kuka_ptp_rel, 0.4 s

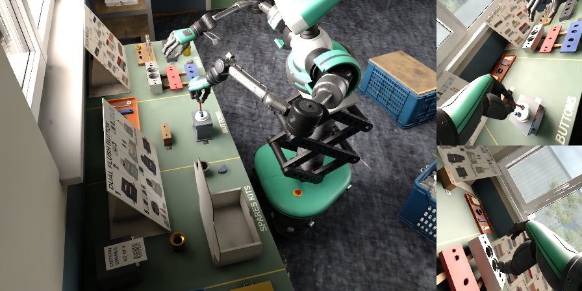R joints 84 85 -67 121 46 -29 23, 618 -293 169, 60 -9 -79, 70 52 48, 61, tips 15 9 124, 24 85 126, 6 84 125, -10 40 66, -21 39 59. L joints 116 48 -87 111 80 -62 32, 563 62 166, 2 -3 -100, -82 58 -3, 0, tips 15 -38 124, 16 -55 125, 6 -45 63, -10 -42 56, -22 -42 51. Torso joints 116. Base. Camera 776 1194 1047, -18 -69 -70, -97 24 0

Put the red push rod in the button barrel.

R: PTP_REL {A1 -0.18, A2 -0.15, A3 -0.14, A4 -0.18, A5 -0.28, A6 0.13, A7 0.14}
R: GRIP(60.3)
L: PTP_REL {A1 -1.91, A2 0.35, A3 -2.80, A4 0.68, A5 -3.23, A6 3.27, A7 1.20}
L: GRIP(0.2)
SET_torso({t1 1.0})
